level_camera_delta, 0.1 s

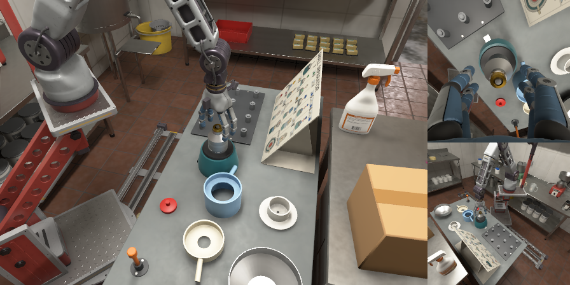R -4 655 722, 1 100 -1, 72 -1 -69, 82, tips 19 -52 152, 18 47 152, -18 47 153, -18 -49 153. Base. Camera 1625, -2 71 70, 100 3 0

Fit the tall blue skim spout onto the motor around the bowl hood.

R500500500500502500544t500479495i500528494m500527493r500475493 B500500500
